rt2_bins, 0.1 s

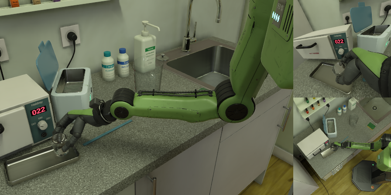R 578 -187 54, 52 48 -71, 68 -74 0, 37, tips 15 19 124, 24 72 126, 6 71 125, -10 43 56. Camera 294 404 569, 6 -86 -51, -100 -8 1

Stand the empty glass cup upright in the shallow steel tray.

0 128 128 125 128 128 128 194 128 128 128 128 128 128 128 128 128 128 128 128
